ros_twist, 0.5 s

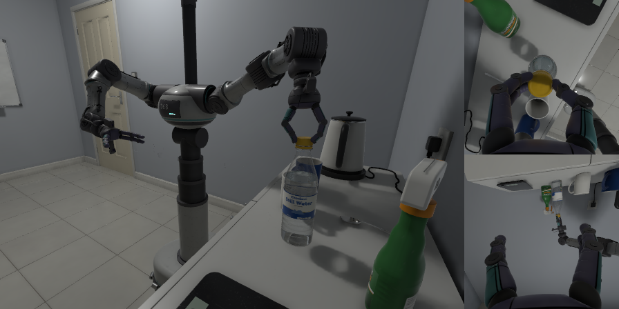R 375 97 166, 8 98 -18, -100 8 0, 83, tips 0 -50 96, 8 49 97, -8 49 97. L 314 562 225, 22 16 -96, 31 -95 -8, 22, tips 0 16 95, 8 -15 95, -8 -18 96. Camera 720 645 307, -83 -49 -29, -51 86 2

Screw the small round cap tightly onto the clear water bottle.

right_twist: {linear: {x: 0.000, y: 0.000, z: 0.000}, angular: {x: 0.00, y: 0.00, z: 0.00}}
right_gripper: {position: 0.083}
right_thumb: {thumb_x: 0.000, thumb_y: 0.000, thumb_z: 0.000}
right_index: {index_x: 0.000, index_y: 0.000, index_z: 0.000}
right_middle: {middle_x: 0.000, middle_y: 0.000, middle_z: 0.000}
left_twist: {linear: {x: 0.002, y: 0.013, z: -0.018}, angular: {x: -0.01, y: 0.00, z: 0.10}}
left_gripper: {position: 0.007}
left_thumb: {thumb_x: 0.000, thumb_y: 0.000, thumb_z: 0.000}
left_index: {index_x: 0.000, index_y: 0.000, index_z: 0.000}
left_middle: {middle_x: 0.000, middle_y: 0.000, middle_z: 0.000}
